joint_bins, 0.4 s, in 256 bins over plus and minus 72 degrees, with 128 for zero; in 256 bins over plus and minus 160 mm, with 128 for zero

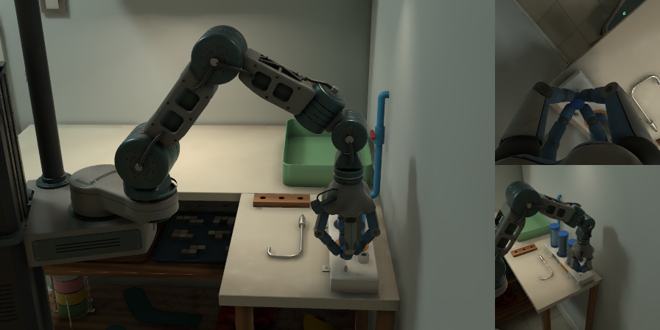R joints 48 -29 29 99 0 52 -98, 557 -257 90, 1 0 -100, 19 98 0, 19, tips 0 -19 154, 19 0 154, 0 19 154, -19 0 155. Torso joints 578. Base. Camera 150 -1413 812, 16 90 -40, 98 -19 -3

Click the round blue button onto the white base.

127 128 131 127 130 128 127 7 128 130 127 123 128 123 128 123 123 133 128 122 128 128 128 128
